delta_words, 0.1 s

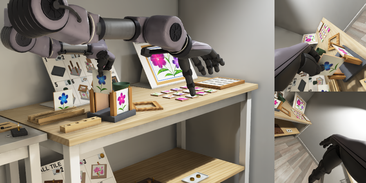R 167 221 1151, 35 92 18, 45 -33 83, 96, tips 15 -12 123, 26 105 124, 5 106 125, -16 106 122, -40 102 103. L -154 297 1755, -30 88 36, -62 10 -77, 0, tips 15 -39 124, 21 -53 125, 5 -53 125, -12 -43 56, -28 -41 51. Base. Camera 494, -1 21 98, 100 3 0

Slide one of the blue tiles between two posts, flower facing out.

R right 0t500500500i500500500m500500500r500500500l500500500 L down 7 open 1t506468484i498520490m500514491r500500500l500500500
